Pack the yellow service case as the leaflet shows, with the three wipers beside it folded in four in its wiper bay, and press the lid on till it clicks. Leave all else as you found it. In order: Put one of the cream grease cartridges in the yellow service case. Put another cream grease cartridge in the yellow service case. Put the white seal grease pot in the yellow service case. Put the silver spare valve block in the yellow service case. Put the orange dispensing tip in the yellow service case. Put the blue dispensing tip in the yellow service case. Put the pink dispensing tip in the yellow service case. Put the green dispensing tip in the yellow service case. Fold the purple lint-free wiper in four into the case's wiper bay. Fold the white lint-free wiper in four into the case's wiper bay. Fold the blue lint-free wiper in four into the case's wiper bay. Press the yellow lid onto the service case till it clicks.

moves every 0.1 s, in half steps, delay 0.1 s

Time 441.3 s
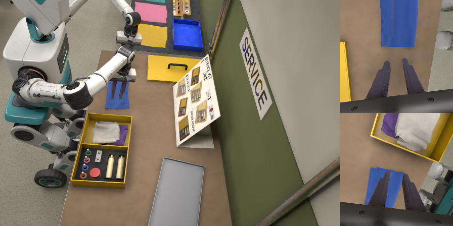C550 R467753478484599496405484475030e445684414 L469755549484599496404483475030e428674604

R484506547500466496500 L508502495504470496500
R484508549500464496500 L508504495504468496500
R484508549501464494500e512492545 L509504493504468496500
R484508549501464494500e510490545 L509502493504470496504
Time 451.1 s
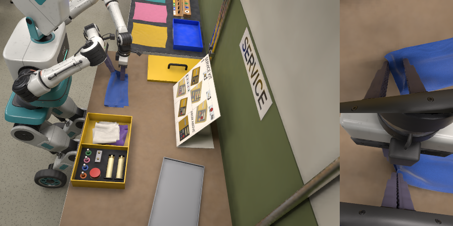C550 R454769541536593498502498400002e447684472 L467782542495600498503498400033e436683601

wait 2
L500502500500500500490
L500502500500500500490
L500502500500500500490
hold
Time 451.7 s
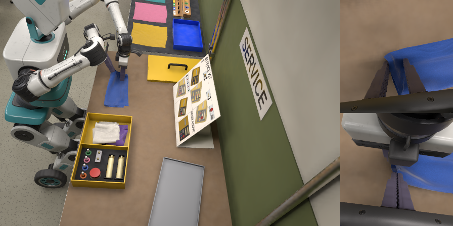C550 R454769541536593498502498400002e447684472 L467782542495600498503498400033e436684602

hold
hold
L500502500500500500490
L500502496500500500490
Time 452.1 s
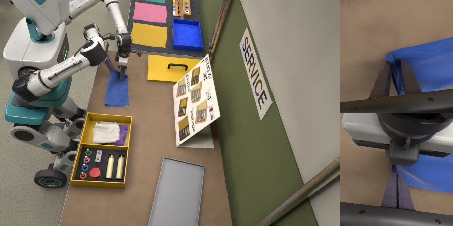C550 R454769541536593498502498400002e447684472 L467782541495600498503498400013e436684602

L499502492
L499502488
L501502488500500500494
L501502490500500500494
